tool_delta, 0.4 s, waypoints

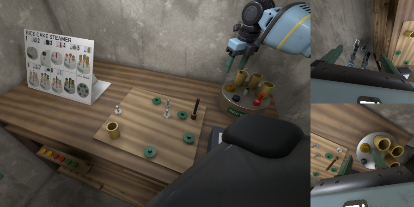R 334 344 556, 0 100 1, 95 -1 30, 58. L -292 245 43, 0 100 0, 61 0 79, 110. Base. Head -36 45. Camera 536, 0 71 71, 100 0 0

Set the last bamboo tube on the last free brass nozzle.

R485349512500500517500 L500500500 B500500500 E500500
